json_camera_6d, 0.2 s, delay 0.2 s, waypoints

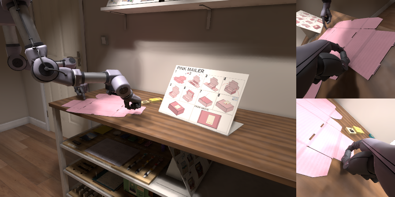R -93 82 1099, 3 93 38, 40 -36 85, 0, tips 33 78 95, 26 110 121, 5 41 64, -11 37 59, -27 36 54. L -464 -8 1371, 6 97 22, -79 -9 61, 0, tips 33 -78 95, 26 -110 121, 5 -40 64, -11 -38 59, -27 -37 54. Base. Camera 1217, 2 -96 -29
{"right": {"position": [-0.093, 0.082, 1.099], "rotation": [-0.917, -0.128, 0.378, 0.398, -0.356, 0.846], "gripper": 0.000, "thumb": [0.033, 0.078, 0.095], "index": [0.026, 0.110, 0.121], "middle": [0.005, 0.041, 0.064], "ring": [-0.011, 0.037, 0.059], "little": [-0.027, 0.036, 0.054]}, "left": {"position": [-0.464, -0.008, 1.371], "rotation": [-0.613, 0.214, -0.760, -0.787, -0.091, 0.610], "gripper": 0.000, "thumb": [0.033, -0.078, 0.095], "index": [0.026, -0.110, 0.121], "middle": [0.005, -0.040, 0.064], "ring": [-0.011, -0.038, 0.059], "little": [-0.027, -0.037, 0.054]}, "base": [0.000, 0.000, 0.000]}

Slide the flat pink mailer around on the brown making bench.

{"right": {"position": [-0.093, 0.099, 1.104], "rotation": [-0.916, -0.130, 0.379, 0.400, -0.359, 0.843], "gripper": 0.000, "thumb": [0.033, 0.078, 0.094], "index": [0.026, 0.110, 0.121], "middle": [0.005, 0.041, 0.064], "ring": [-0.011, 0.037, 0.059], "little": [-0.027, 0.036, 0.055]}, "left": {"position": [-0.465, 0.011, 1.377], "rotation": [-0.608, 0.218, -0.763, -0.791, -0.088, 0.605], "gripper": 0.000, "thumb": [0.033, -0.078, 0.095], "index": [0.027, -0.111, 0.121], "middle": [0.005, -0.039, 0.065], "ring": [-0.011, -0.037, 0.059], "little": [-0.027, -0.036, 0.055]}, "base": [0.001, 0.000, -0.001]}
